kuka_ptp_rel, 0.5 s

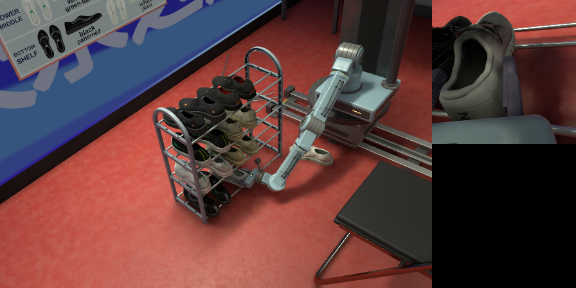R joints -7 116 -36 30 -81 84 -65, 671 -220 85, 13 -99 -4, -99 -14 2, 72. Torso joints 10. Base. Camera 1738 741 1593, -51 -54 -67, -66 75 -10

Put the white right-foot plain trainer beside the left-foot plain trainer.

PTP_REL {A1 -1.31, A2 -0.88, A3 0.37, A4 2.83, A5 0.16, A6 -0.66, A7 1.68}
